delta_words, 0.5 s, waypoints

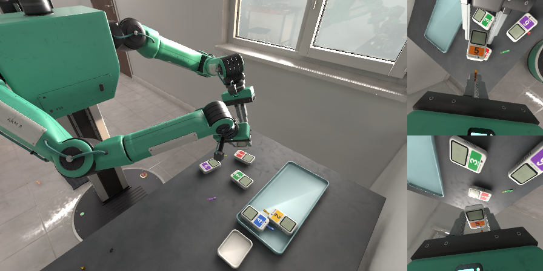R 126 486 555, 45 80 40, -88 33 33, 44. L 145 459 656, 26 92 -28, -88 35 33, 5. Camera 589, -1 63 78, 100 2 0

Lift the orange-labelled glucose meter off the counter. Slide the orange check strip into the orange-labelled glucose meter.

R right 0 close 14 L left 2 down 3 near 8 tipaway 0 close 5
